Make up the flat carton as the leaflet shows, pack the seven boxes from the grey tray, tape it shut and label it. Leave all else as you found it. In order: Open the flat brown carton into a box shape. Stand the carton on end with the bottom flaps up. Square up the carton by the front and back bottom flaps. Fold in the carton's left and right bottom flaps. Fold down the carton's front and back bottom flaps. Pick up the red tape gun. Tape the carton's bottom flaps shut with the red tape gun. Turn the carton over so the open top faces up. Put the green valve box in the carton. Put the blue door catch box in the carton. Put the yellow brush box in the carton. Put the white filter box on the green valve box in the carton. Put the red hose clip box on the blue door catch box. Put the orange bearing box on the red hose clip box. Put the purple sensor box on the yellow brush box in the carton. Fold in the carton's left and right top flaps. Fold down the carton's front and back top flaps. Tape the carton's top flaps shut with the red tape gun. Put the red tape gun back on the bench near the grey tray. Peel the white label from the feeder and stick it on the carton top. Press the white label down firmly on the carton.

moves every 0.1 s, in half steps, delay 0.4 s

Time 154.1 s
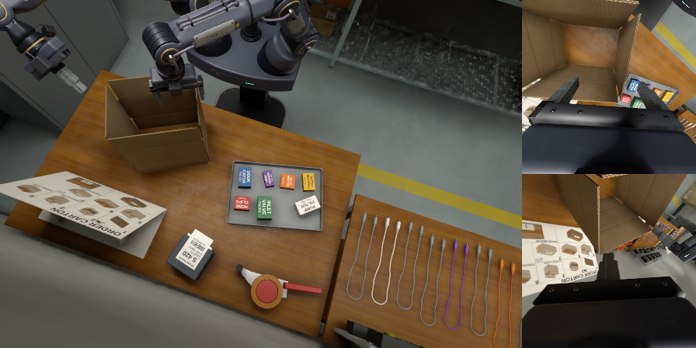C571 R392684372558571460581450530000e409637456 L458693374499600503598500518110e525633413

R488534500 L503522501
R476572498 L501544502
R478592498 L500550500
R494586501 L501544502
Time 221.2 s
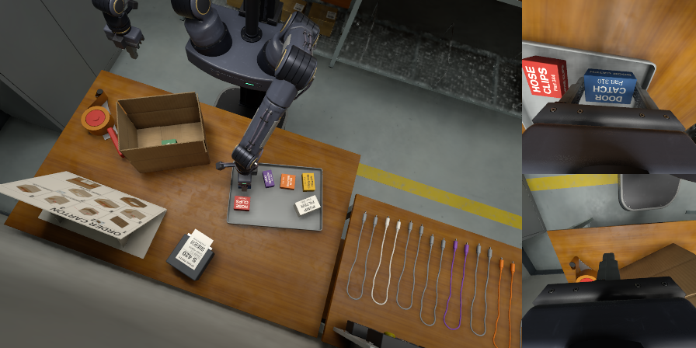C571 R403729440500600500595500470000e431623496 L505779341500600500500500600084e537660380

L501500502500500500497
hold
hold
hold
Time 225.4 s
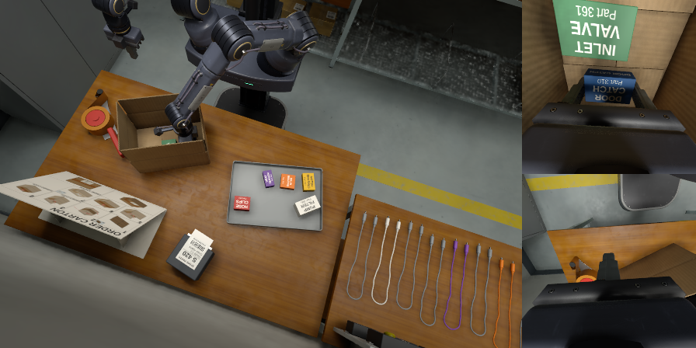C571 R402729440500600500595500470000e431623496 L450778375500600500483500599079e495662403

hold
hold
hold
L503472501
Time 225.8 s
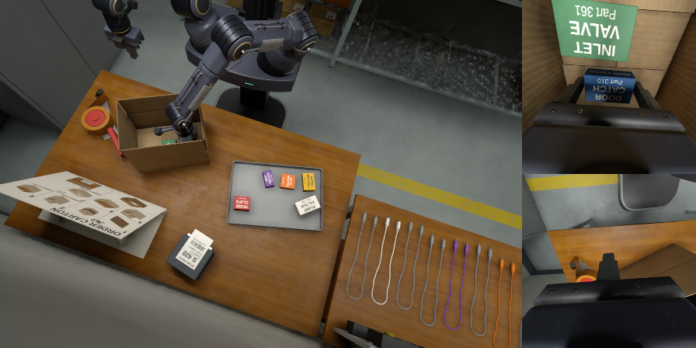C571 R402729440500600500595500470000e431623496 L450778375500600500483500599091e495662403

L503440501
L501404502
L501380502
L503370501e547440522
L503370501
L503370501
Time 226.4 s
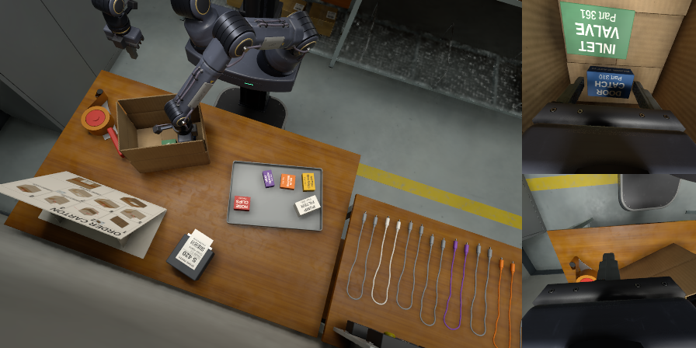C571 R402729440500600500595500470000e431623496 L450772375500600499483500599091e497658404

L505372502502502499500
L519380496498514497500
L539394487494528494500
L574436477494534494500
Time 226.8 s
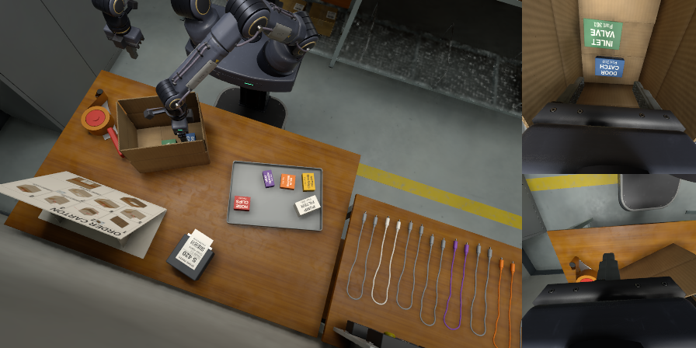C571 R403729440500600500595500470000e431624496 L450745375500600499483501599091e507644410

L604482469496534493497
L617516464495538491500
L619532463492542491500e569482489
L617538464492544491497
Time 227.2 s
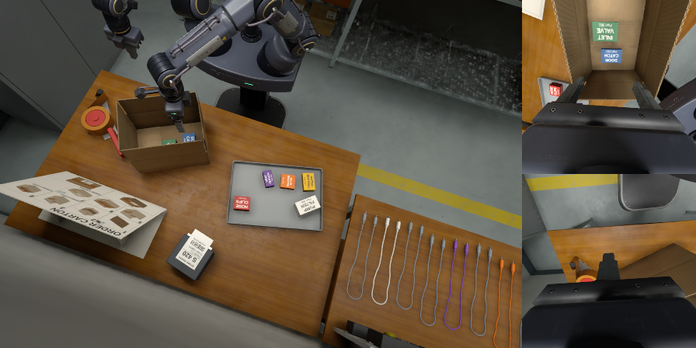C571 R402729440500600500595500470000e431624496 L453719374502600498494503600091e516635415

L614536466492544491500
L611536465492542491497
L616536465492542491500
L616536465492542491497
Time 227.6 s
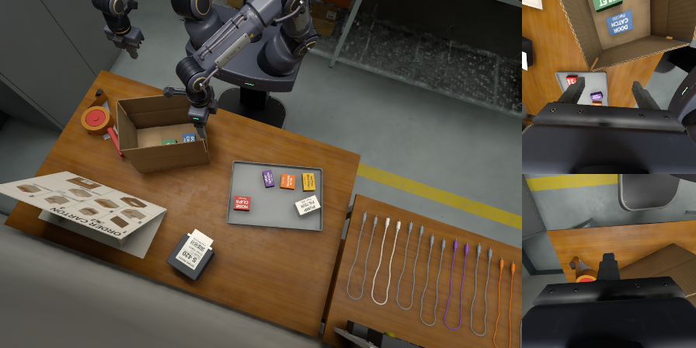C571 R403729440500600500595500470000e431624496 L477720366506600492523506597088e531630414

L611536465493542492500
L613538464493544492497
L611536465492542491500
L611534465492542491497
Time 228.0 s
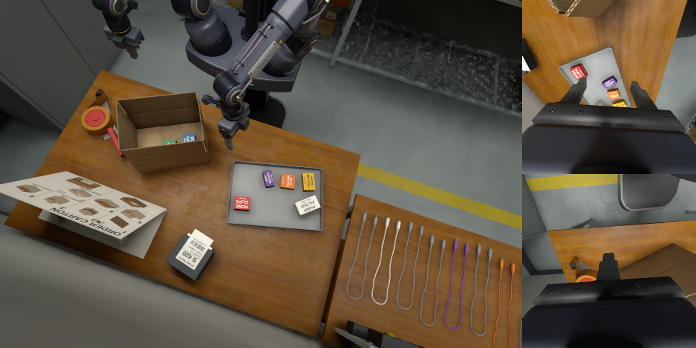C571 R403729440500600500595500470000e431623496 L502729358509598484554509584082e544628413

L609534466492544491500
L611536465492542491497
L611536465492542491500
L609542466493538492497
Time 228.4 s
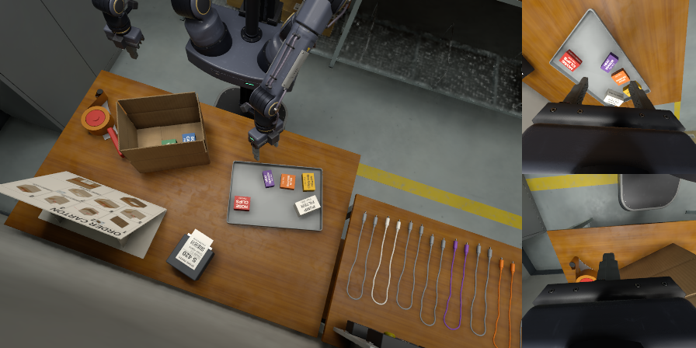C571 R403729440500600500595500470000e431623496 L527737350509597476578509562076e555628413

L600550469494534494500
L574566477493536492497
L550572483493536492500
L524546493495522496500
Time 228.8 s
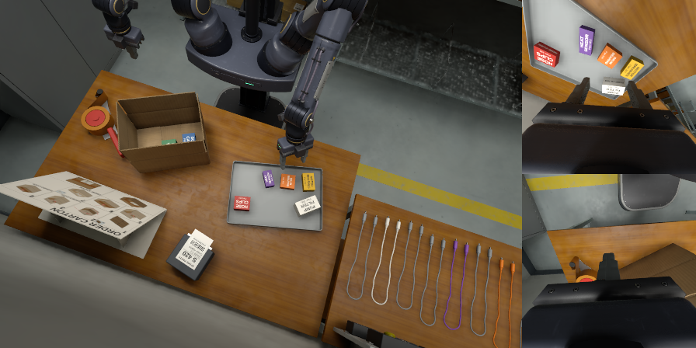C571 R403729440500600500595500470000e431623496 L554746342505594467595505530066e568632408

L507514501
hold
hold
hold
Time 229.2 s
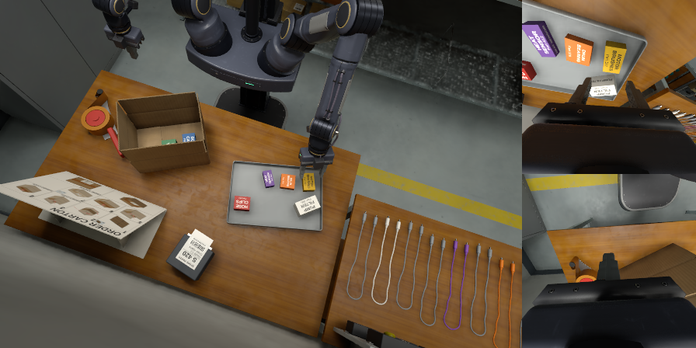C571 R403729440500600500595500470000e431623496 L568759337501593463600501507064e575639401

hold
L498530501
L498562501
L500568500
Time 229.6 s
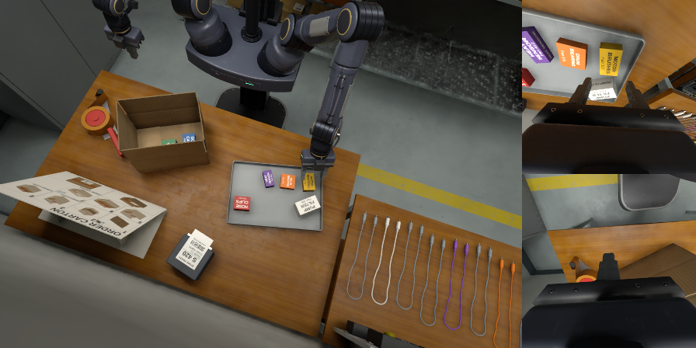C571 R403729440500600500595500470000e431623496 L569761337501593462600501504064e575640400

L501556502
L501542502
L501526502500500500497
L501512502
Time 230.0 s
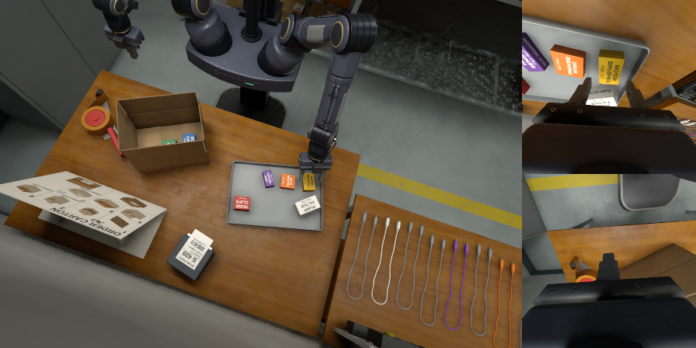C571 R403729440500600500595500470000e431623496 L568770337501593463600501504064e572644394

hold
L499498503499500498497
hold
L499498503500500500497
